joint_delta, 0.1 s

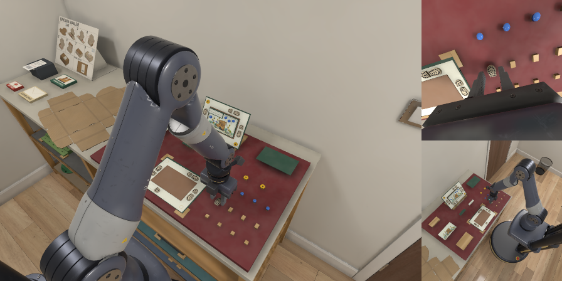R joints 4 46 103 0 31 -3, 448 -26 48, 0 0 -100, -1 -100 0, 32. Torso joints 545. Base. Camera 61 -285 764, 58 43 -69, 59 -81 -1

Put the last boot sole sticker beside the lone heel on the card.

R500508500500492499500 B500500500
